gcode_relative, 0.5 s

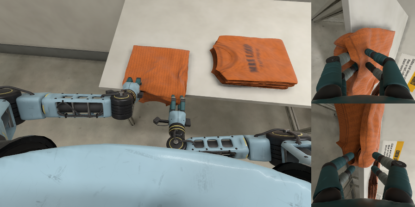R 382 -59 815, 94 1 -35, 35 0 94, 39, tips 18 -28 131, 19 28 131, -19 28 130, -19 -28 131. L 433 129 835, 73 1 -68, 68 -1 73, 12, tips 19 11 131, 19 -17 131, -19 -14 131, -19 13 131. Base. Head 6 66. Camera 112 6 1392, 40 4 -91, 10 -99 0

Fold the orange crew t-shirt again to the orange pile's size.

T1 G91 G1 X0.0 Y0.0 Z0.0 A0.0 B0.0 C0.0 S39.8
T2 G91 G1 X-1.1 Y0.2 Z-1.8 A0.0 B0.0 C0.0 S4.0
T2 M100 (thumb) 0.0 -7.5 0.2
